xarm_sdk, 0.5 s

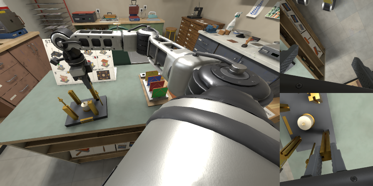R 508 -193 144, 0 0 -100, 80 -60 0, 18. L 237 149 300, 0 0 -100, 0 100 0, 110. Base. Head -53 47. Camera 88 -64 461, 41 -55 -73, -80 -60 0
right.set_servo_cartesian([508.3, -192.6, 144.3, 180.0, 0.3, 53.1])
right.set_gripper_position(138)
left.set_servo_cartesian([237.2, 148.5, 299.9, -179.9, 0.1, -179.9])
left.set_gripper_position(850)
base.move(0.0, 0.0, 0.0)
head.move(-52.9, 46.7)

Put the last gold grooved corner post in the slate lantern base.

right.set_servo_cartesian([508.4, -194.3, 133.2, 179.8, -0.1, 52.9])
right.set_gripper_position(0)
left.set_servo_cartesian([237.1, 148.5, 299.9, -179.9, 0.1, -179.9])
head.move(-52.8, 46.7)
